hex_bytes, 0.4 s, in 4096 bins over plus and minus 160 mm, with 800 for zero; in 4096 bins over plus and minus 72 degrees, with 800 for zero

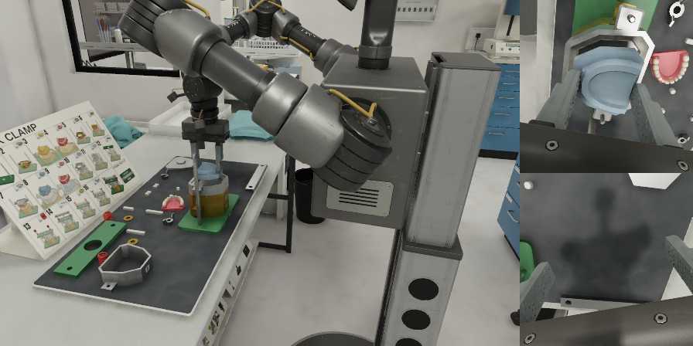R -184 421 1145, 0 100 0, -11 0 99, 110. L -134 407 907, 0 100 0, -97 0 23, 51. Base. Camera 1386, 0 43 90, 100 0 0

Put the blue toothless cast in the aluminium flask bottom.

800800800800800800000802805836800800800A0B800800800
